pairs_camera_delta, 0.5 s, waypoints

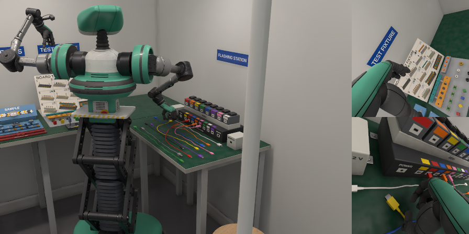R -37 28 2233, 0 95 32, 99 4 -14, 9, tips 17 30 106, 18 64 108, 6 43 74, -10 40 66, -22 39 60. L -783 -442 2087, 0 95 32, -12 32 -94, 96, tips 15 12 123, 21 -106 124, 4 -106 125, -13 -107 122, -28 -104 102. Base. Camera 763, 0 -95 -32

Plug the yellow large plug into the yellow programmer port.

R: position x=-7 y=+11 z=+18 rotation rx=-0.1 ry=+16.2 rz=+5.6 grip=-1 thumb thumb_x=+0 thumb_y=+0 thumb_z=+0 index index_x=+0 index_y=+0 index_z=+0 middle middle_x=+0 middle_y=+0 middle_z=+0 ring ring_x=+0 ring_y=+0 ring_z=+0 little little_x=+1 little_y=+0 little_z=-1 | L: position x=+0 y=+0 z=+0
